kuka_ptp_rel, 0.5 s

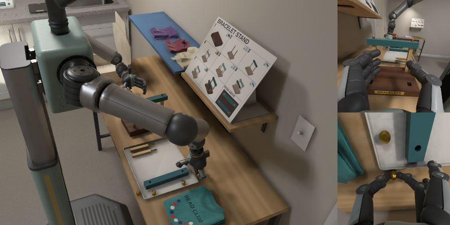R joints 81 50 -121 97 -44 -15 42, 512 -304 29, 18 4 -98, -2 100 3, 12, tips 0 -16 144, 23 81 144, 0 13 146, -23 77 145. L joints 20 66 -59 84 -30 70 111, 406 242 163, 7 -100 0, -100 -7 0, 59, tips 0 39 145, 23 -38 147, 0 -38 147, -23 -38 147. Torso joints 845. Base. Camera -17 -1105 1113, 33 72 -61, 92 -39 3

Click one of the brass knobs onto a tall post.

R: PTP_REL {A1 2.51, A2 1.71, A3 1.16, A4 2.96, A5 -3.33, A6 0.20, A7 1.19}
R: GRIP(0.1)
L: GRIP(59.8)
